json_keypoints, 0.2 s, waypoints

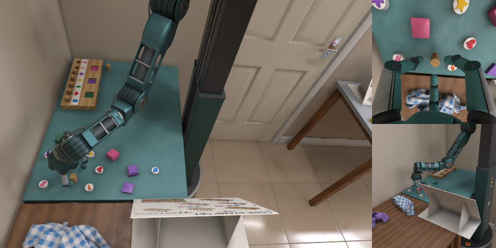R 390 361 62, 0 -1 -100, -92 40 0, 49, tips 0 -33 152, 28 16 153, -28 16 152. Base. Camera 129 788 919, -16 -62 -77, -99 5 16
{"arm": {"points": [389.2, 362.0, 182.0, 421.0, 347.7, 62.1, 358.1, 374.8, 61.8], "thumb": [0.0, -32.8, 152.3], "index": [28.2, 16.3, 152.7], "middle": [-28.0, 16.2, 151.9]}, "base": [0.0, 0.0, 0.000]}

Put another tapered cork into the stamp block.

{"arm": {"points": [389.6, 361.1, 182.3, 420.9, 347.2, 62.4, 358.9, 374.5, 62.2], "thumb": [0.0, -32.1, 152.1], "index": [28.5, 16.1, 152.8], "middle": [-27.5, 16.1, 151.8]}, "base": [-0.1, 0.0, 0.001]}
